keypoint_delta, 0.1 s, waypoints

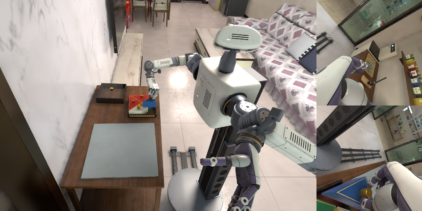R -4 885 1182, -23 94 -25, 62 -5 -78, 9, tips 15 28 124, 16 60 125, 6 44 74, -10 38 59, -22 39 58. L 151 412 233, -92 7 -39, -39 -36 85, 96, tips 15 12 123, 21 -106 124, 4 -106 125, -13 -107 122, -28 -104 102. Base. Camera 1048, 3 63 78, 100 -5 0

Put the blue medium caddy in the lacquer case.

R500528499506500493495501507t501508498i501491497m500500500r500500500l501500501 L500500500 B500500500
